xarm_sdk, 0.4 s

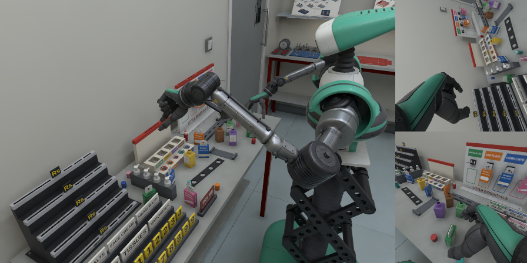R 368 -268 937, -4 52 -85, 100 4 -2, 82, tips 16 -2 124, 21 95 125, 4 95 125, -12 96 122, -27 95 107. L 535 452 1250, 64 27 -72, -38 92 1, 24, tips 15 -20 124, 15 -74 126, 6 -43 74, -10 -40 66, -22 -39 59. Base. Camera 162 1148 1675, 30 -81 -51, -94 -34 -3
right.set_servo_cartesian([367.7, -268.3, 937.4, -178.6, -31.6, 91.6])
right.set_gripper_position(724)
right.move_thumb(15.6, -1.8, 124.5)
right.move_index(21.3, 95.0, 125.2)
right.move_middle(3.5, 95.0, 124.8)
right.move_ring(-12.4, 95.8, 121.8)
right.move_little(-27.4, 94.7, 107.1)
left.set_servo_cartesian([535.5, 452.4, 1249.9, 179.5, 44.0, -157.9])
left.set_gripper_position(210)
left.move_thumb(14.5, -20.0, 124.1)
left.move_index(14.9, -74.1, 125.7)
left.move_middle(6.3, -43.4, 73.8)
left.move_ring(-9.8, -40.2, 66.1)
left.move_little(-21.5, -38.7, 59.3)
base.move(0.0, 0.0, 0.0)

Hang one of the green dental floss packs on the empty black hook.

right.set_servo_cartesian([371.7, -242.2, 891.8, -179.1, -30.6, 93.6])
right.set_gripper_position(392)
right.move_thumb(15.4, 17.5, 124.5)
right.move_index(21.3, 73.5, 125.2)
right.move_middle(3.6, 73.6, 124.9)
right.move_ring(-12.4, 75.4, 121.8)
right.move_little(-27.3, 78.8, 109.0)
left.set_servo_cartesian([536.1, 452.4, 1249.6, 179.5, 43.9, -157.9])
left.set_gripper_position(213)
left.move_thumb(14.7, -19.9, 124.2)
left.move_index(15.3, -73.8, 125.0)
left.move_middle(6.3, -44.1, 73.5)
left.move_ring(-9.9, -40.5, 65.5)
left.move_little(-21.3, -38.6, 59.3)
base.move(0.1, 0.1, 0.0)
